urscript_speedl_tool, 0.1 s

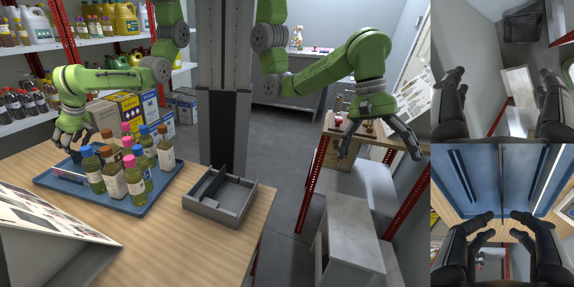R -489 381 627, -40 91 14, -34 0 -94, 27, tips 18 -21 146, 18 21 146, -18 21 146, -18 -21 147. L 398 299 444, 19 91 -38, -68 40 61, 126, tips 18 74 147, 18 -74 147, -18 -74 147, -18 74 147. Base. Camera 472, 0 52 86, 100 1 0

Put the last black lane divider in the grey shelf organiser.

speedl(in_tool([0.021, -0.001, 0.048, 0.00, 0.00, 0.00]), a=5) # right
rq_move(218) # right
set_thumb([0.000, 0.025, 0.000]) # right
set_index([0.000, -0.020, 0.000]) # right
set_middle([0.000, -0.025, 0.000]) # right
set_ring([0.000, 0.025, 0.000]) # right
speedl(in_tool([0.000, 0.000, 0.000, 0.00, 0.00, 0.00]), a=5) # left
rq_move(0) # left
set_thumb([0.000, 0.000, 0.000]) # left
set_index([0.000, 0.000, 0.000]) # left
set_middle([0.000, 0.000, 0.000]) # left
set_ring([0.000, 0.000, 0.000]) # left
set_base([0.000, 0.000, 0.00])
